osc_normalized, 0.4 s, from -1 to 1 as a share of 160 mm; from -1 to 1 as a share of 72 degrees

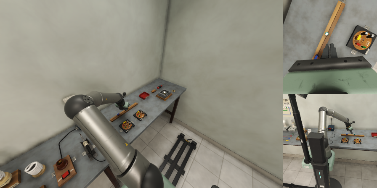R 552 -285 871, 16 -36 -92, -87 -50 5, 4. Base. Camera -8 86 1522, 56 -59 -58, -73 -68 0

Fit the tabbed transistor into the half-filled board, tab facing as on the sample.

[-0.221, -0.113, 0.023, -0.045, 0.072, 0.457, 1.00, 0.000, 0.000, 0.000]
